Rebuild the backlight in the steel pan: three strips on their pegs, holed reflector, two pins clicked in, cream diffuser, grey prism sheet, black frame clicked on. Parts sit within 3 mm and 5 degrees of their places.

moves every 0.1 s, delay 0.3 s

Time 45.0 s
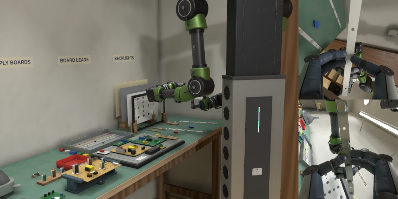C508 R561565702423453456541412523008t500486630i512512632m488512631e654543664 L553567715578542545537409521008t500513629i512488631m488488630e562543625

Rm500495498
Rt500507496i500495497
Ri500494497m500494497
hold
L501500499
Li500501499m500502499
Lt500499500i500501500m500501500
Lt500501500i500499500m500499500
Lt500502500i500498500m500498500
Lt500504500i500496500m500496500
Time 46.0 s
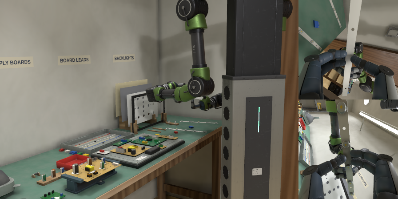C508 R561565702423453456541412523008t500487629i512512631m488512631e654543664 L553567715578542545537409521009t500514630i512488631m488488630e562543625

Lt500505500i500495500m500495500
Lt500508500i500491500m500492500
Li500493500m500493500
hold
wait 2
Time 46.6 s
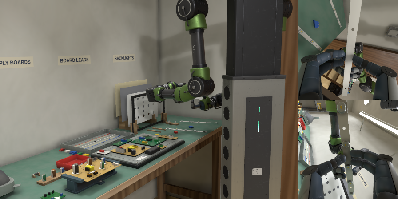C508 R560565702423453456541412523008t500487629i512512631m488512631e654543664 L553567715578542545537409521022t500521630i512481631m488482630e562543625

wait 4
L499498498
L497497497
L491494494
L484491490
L476487486499500501500
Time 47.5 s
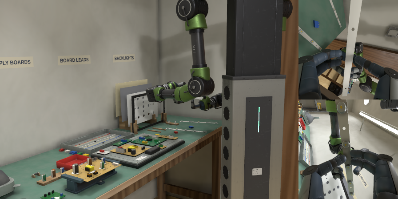C508 R560565702423453456541412523008t500487629i512512631m488512631e654543664 L553567715578542545537409521028t500523630i512478631m488478630e562543625

R501500500 L471487484497499503500
R502503503503499497500 L473492486492496506500
R504506508507498494500 L479500490487493510500
R508512515514496487500 L486510495482491513500
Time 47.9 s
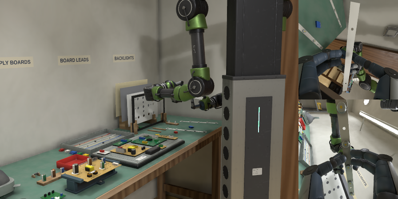C508 R561565702423453456541412523008t500487629i512512631m488512631e654543664 L548564712578543545537410521028t500523630i512478631m488478630e562543627

R512518523520495481500 L491517499480489516500
R516523529525494476500 L494521501478489518500
R517526533528494473500 L496522502477489519500
R517527534529494472500 L496522502477488519500
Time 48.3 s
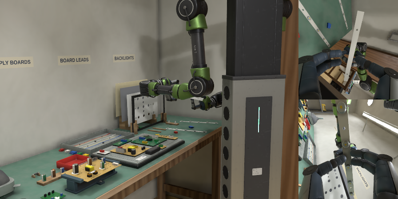C508 R562568705421464450533407516008t500487629i512512631m488512631e654542667 L541565709570557544544418536028t500523630i512478631m488478630e564543626

R517528534530493471500 L495522502478488519500
R516528534530493471500 L495523501479488519500
R516528534531493470500 L495523500479488520500
R516528534531493470500 L496524500479488520500
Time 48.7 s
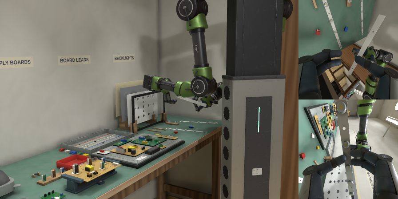C508 R567578714420503440506401488008t500487629i512512631m488512631e652541672 L539573710552579534552440560028t500523630i512478631m488478630e566542623

R516528533531493470500 L496524500480488520500
R515528532531493471500 L497525498482486521500
R515528532531493471500 L497525496485486521500
R515529531531493471500 L498521495490487518500
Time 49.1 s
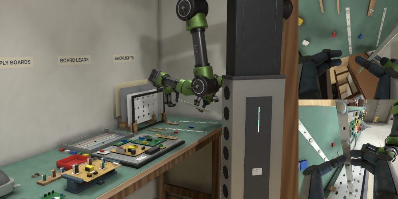C508 R572588725433546442478413456008t500487629i512512631m488512631e648540676 L537581710530594518553468578028t500523630i512478631m488478630e565542619

R514529531531494471500 L499515496495490514500
R514529531531494471500 L500508497498494509500
R514530531531493471500 L500503498500497505500
R514530530530493472500
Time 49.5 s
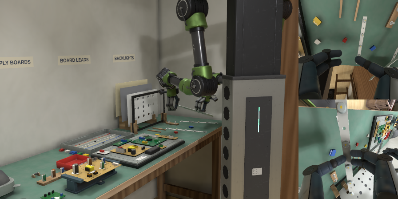C508 R577598736457581459459442429008t500487629i512512631m488512631e644539676 L535588709508600505545492589028t500523630i512478631m488478630e564541614

R513529528528493473500
R510523522523495478500 L501500499
R507517515517496484500
R504510509511497490500
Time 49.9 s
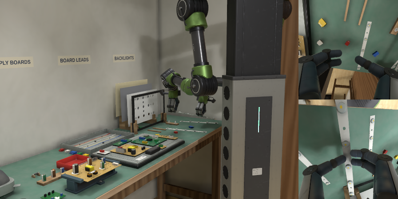C508 R582608747487598487453482414008t500487629i512512631m488512631e639538677 L535590708502600504542495591028t500523630i512478631m488478630e564540612

R503505504
hold
hold
hold
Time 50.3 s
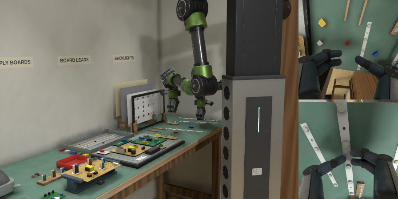C508 R584614752505600505456506411008t500487629i512512631m488512631e635537677 L535590708502600505542495591028t500523630i512478631m488478630e564540612

hold
R502504499
R502509499
R503516500500501501500
R502520500
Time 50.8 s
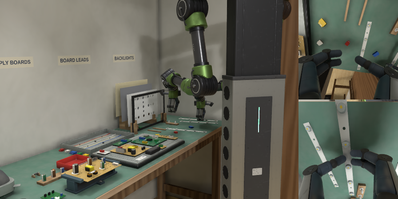C508 R584614753506600506456508410008t500487629i512512631m488512631e635536677 L535590708502600505542495591028t500523630i512478631m488478630e564540612

R502520500
R502517500
R502512500501500500500
R501508499
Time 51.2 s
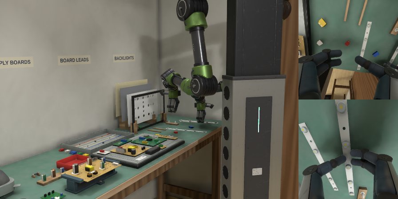C508 R585619753506600506455508411008t500487629i512512631m488512631e634536679 L535590708502600505542495591028t500523630i512478631m488478630e564540612

R500504499
hold
hold
hold
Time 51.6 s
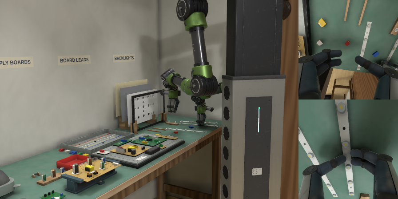C508 R585623753506600506455508411008t500487629i512512631m488512631e633535680 L535590708502600505542495591028t500523630i512478631m488478630e564540612

Rt500505497i500496498m500496498
Rt500502499i500498499m500499499
Rt500499500i500501500m500501500
Rt500498500i500503500m500502500
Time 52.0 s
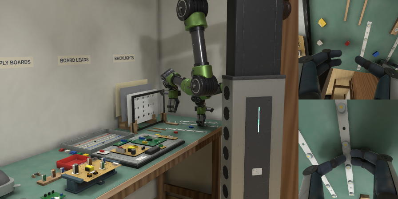C508 R585623753505600506455508411008t500487629i512512631m488512630e633535680 L535590708502600505542495591028t500523630i512478631m488478630e564540612

Rt500496500i500504500m500504500
Rt500495500i500505500m500506500
Rt500492500i500510500m500510500
Ri500510500m500510501
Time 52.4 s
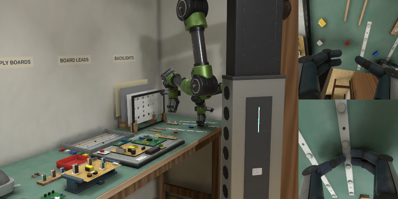C508 R585624753505600506456508411013t500484629i512514630m488514630e633535680 L535590708502600505542495591028t500523630i512478631m488478630e564540612

Ri500509500m500509501
hold
hold
Ri500500501m500503501
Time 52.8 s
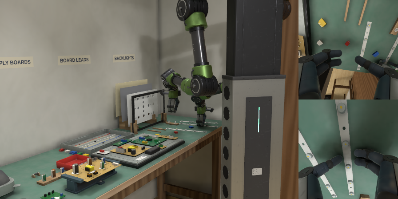C508 R585623753505600507456508411028t500477629i512523630m488522630e633535680 L535590708502600505542495591028t500523630i512478631m488478630e564540612

Ri500499501
R501499499i500498501m500502501
R501497499i500497500m500501501
R501491499i500497500m500500501
R501484499m500499501
R503474495500501501500m500497500
R508469489499503502500
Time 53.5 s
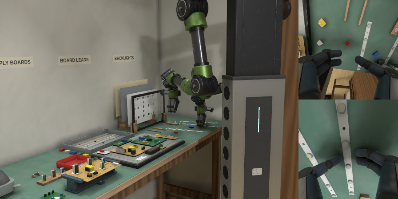C508 R585623753506600506455508411030t500477629i512523631m488525631e633535679 L535590708502600505542495591028t500523630i512478631m488478630e564540612

R520475476497508504500
R531485463495512506500
R542498450493516508500m500499500
R547507443492519510500
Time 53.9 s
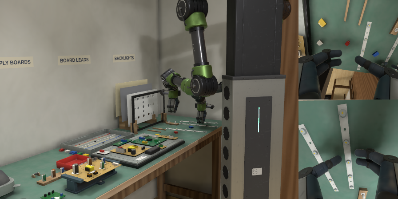C508 R586615751504600506454507412029t500477629i512522631m488523631e638538675 L535590708502600505542495591028t500523630i512478631m488478630e564540612

R550513438492521511500
R550516437492522512500
R549520436492522512500
R548523437491522512500
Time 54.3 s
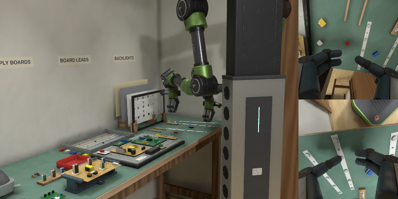C508 R600615734494600498437495423028t500477629i512522631m488522631e653543662 L535590708502600505542495591028t500523630i512478631m488478630e564540612

R547527437491523512500
R545531437490524513500
R542536437490524513500
R539541439490524513500
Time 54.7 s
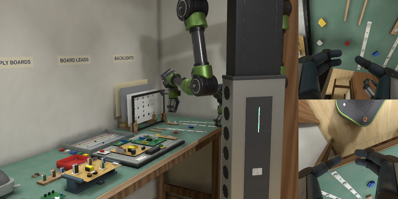C508 R614621716482598493424481438028t500477629i512522631m488522631e668543645 L535590708502600505542495591028t500523630i512478631m488478630e563540612

R535546441491524513500
R532551443491525513500
R528556446491525513500
R525560448490525514500
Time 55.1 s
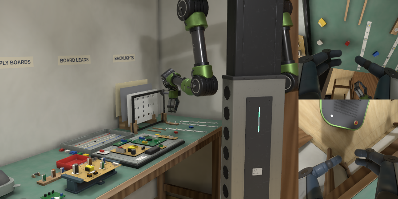C508 R626633697466593489414464463028t500477629i512522631m488522631e677540631 L535590708502600505542495591028t500523630i512478631m488478630e563540612

R522564450490525514500
R519565452491525513500
R515561459492522511500
R512554464493519509500
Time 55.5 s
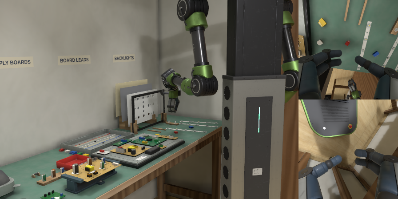C508 R635650680449586491415449491028t500477629i512522631m488522631e673538623 L535590708502600505542495591028t500523630i512478631m488478630e563540612

R509548470494517508500
R507541474495514507500
R506532479496511505500
R504520486497507503500
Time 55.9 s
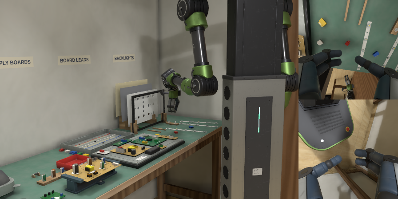C508 R640671667436577498424438517028t500477629i512522631m488522631e661541631 L535590708502600505542495591028t500523630i512478631m488478630e563540612

hold
hold
hold
hold
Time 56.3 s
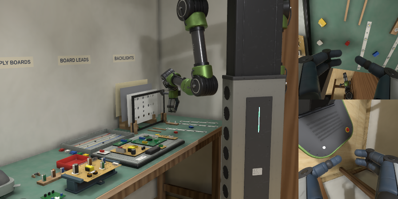C508 R641679662433574502429435527028t500477629i512522631m488522631e658543645 L535590708502600505542495591028t500523630i512478631m488478630e563540612

R500500499
hold
L501500501
L503506505
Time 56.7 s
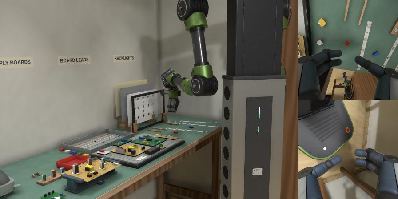C508 R641680661433574502429435527028t500477629i512522631m488522631e659543645 L535590708502600505542495591028t500523630i512478631m488478630e563540612

L507513511
L514526521
L521538531
L526546538
L527548540
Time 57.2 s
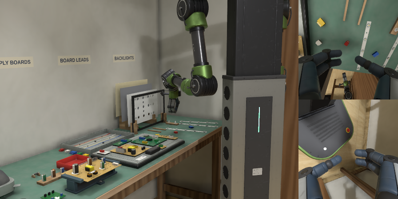C508 R641680661433574502429435527028t500477629i512522631m488522631e659543645 L536592710502600504542495591028t500523630i512478631m488478630e562541613

L524540534
L518530525
L511518514
L506509507
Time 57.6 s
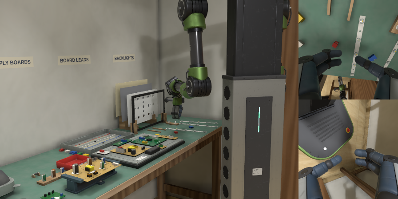C508 R641680661433574502429435527028t500477629i512522631m488522631e659543645 L544606722502600504542496591028t500523630i512478631m488478630e556543621

hold
hold
hold
L500506499
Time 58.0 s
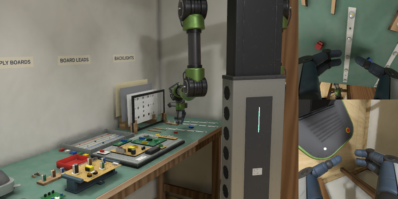C508 R641680661433574502429435527028t500477629i512522631m488522631e659543645 L547612727502600504542495591028t500523630i512478631m488478630e555543625

L499513499
L499521498
L499525499501500499500
L499523499
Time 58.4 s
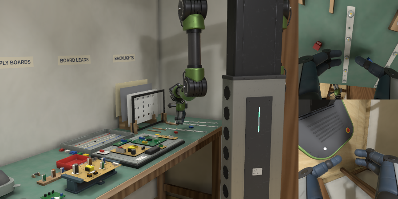C508 R641680661433574502429435527028t500477629i512522631m488522631e659543645 L548614727502600504542495591028t500523630i512478631m488478630e554543625

L500519499
L500513499500500500500
L500509499
L500505499
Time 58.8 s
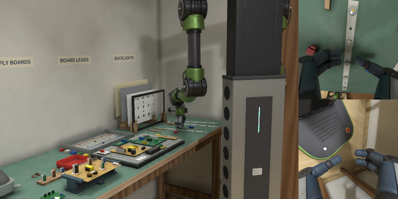C508 R641680662433574502429435527028t500477629i512522631m488522631e659543645 L547621727503600505542494590028t500523630i512478631m488478630e554543627

hold
hold
hold
Lt500495500i500505501m500505501
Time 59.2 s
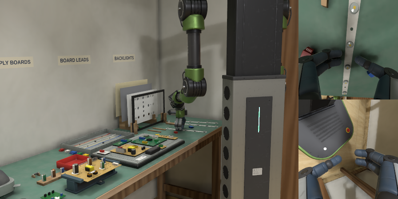C508 R641680661433574502429435527028t500477629i512522631m488522631e659543645 L547623727503600505542494591028t500523630i512478630m488478630e554543627

hold
Lt500495500i500505500m500505500
Lt500495500i500505500m500505500
Lt500495500i500505500m500505500
Lt500495500i500505500m500505500
Lt500495500i500505500m500505500
